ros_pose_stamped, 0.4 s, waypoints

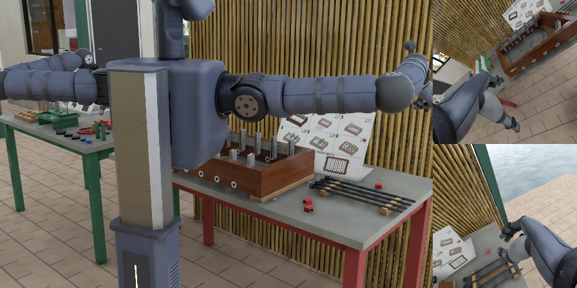R 562 -591 388, 57 44 -69, 48 -86 -14, 18, tips 15 30 124, 24 63 125, 6 63 125, -10 40 66, -21 39 59. L 340 419 333, 0 0 -100, -95 30 0, 96, tips 15 12 123, 21 -106 124, 4 -106 125, -13 -107 122, -28 -104 102. Base. Camera -1010 -614 683, 87 40 -28, 41 -91 -1
right_pose: {position: {x: 0.5618, y: -0.5906, z: 0.3881}, orientation: {x: -0.897, y: -0.205, z: -0.357, w: 0.162}}
right_gripper: {position: 0.0178}
right_thumb: {thumb_x: 0.0148, thumb_y: 0.0303, thumb_z: 0.1243}
right_index: {index_x: 0.0236, index_y: 0.0629, index_z: 0.1252}
right_middle: {middle_x: 0.0060, middle_y: 0.0632, middle_z: 0.1252}
right_ring: {ring_x: -0.0098, ring_y: 0.0403, ring_z: 0.0661}
right_little: {little_x: -0.0214, little_y: 0.0391, little_z: 0.0595}
left_pose: {position: {x: 0.3403, y: 0.4189, z: 0.3331}, orientation: {x: 0.593, y: -0.805, z: 0.000, w: 0.000}}
left_gripper: {position: 0.0960}
left_thumb: {thumb_x: 0.0151, thumb_y: 0.0120, thumb_z: 0.1231}
left_index: {index_x: 0.0211, index_y: -0.1057, index_z: 0.1242}
left_middle: {middle_x: 0.0040, middle_y: -0.1062, middle_z: 0.1253}
left_ring: {ring_x: -0.0125, ring_y: -0.1069, ring_z: 0.1215}
left_little: {little_x: -0.0281, little_y: -0.1044, little_z: 0.1022}
base: {forward: 0.0000, left: 0.0000, turn_left: 0.000}

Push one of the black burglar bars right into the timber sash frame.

right_pose: {position: {x: 0.5723, y: -0.5887, z: 0.3098}, orientation: {x: -0.906, y: -0.248, z: -0.296, w: 0.174}}
right_gripper: {position: 0.0180}
right_thumb: {thumb_x: 0.0146, thumb_y: 0.0301, thumb_z: 0.1244}
right_index: {index_x: 0.0242, index_y: 0.0628, index_z: 0.1258}
right_middle: {middle_x: 0.0060, middle_y: 0.0633, middle_z: 0.1253}
right_ring: {ring_x: -0.0100, ring_y: 0.0400, ring_z: 0.0656}
right_little: {little_x: -0.0212, little_y: 0.0391, little_z: 0.0596}
left_pose: {position: {x: 0.3405, y: 0.4189, z: 0.3327}, orientation: {x: 0.593, y: -0.805, z: -0.001, w: 0.000}}
base: {forward: 0.0001, left: 0.0000, turn_left: 0.000}
